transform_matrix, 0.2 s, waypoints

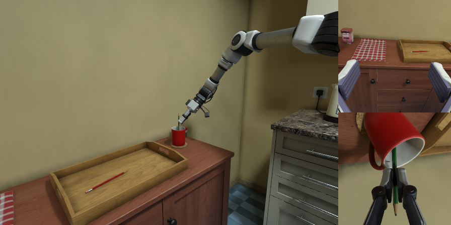R 534 -665 135, 66 20 -73, 21 88 43, 6. L 597 343 321, 66 -75 -7, -75 -66 5, 96. Camera 522 342 412, 8 -97 -22, -100 -8 -2
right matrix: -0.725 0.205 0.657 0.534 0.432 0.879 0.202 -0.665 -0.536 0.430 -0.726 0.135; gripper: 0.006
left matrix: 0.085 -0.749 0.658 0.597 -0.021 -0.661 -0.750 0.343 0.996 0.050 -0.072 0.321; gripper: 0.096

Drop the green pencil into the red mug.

right matrix: -0.729 0.209 0.651 0.534 0.433 0.878 0.203 -0.664 -0.530 0.430 -0.731 0.137; gripper: 0.000
left matrix: 0.084 -0.749 0.658 0.597 -0.020 -0.661 -0.750 0.343 0.996 0.050 -0.071 0.321
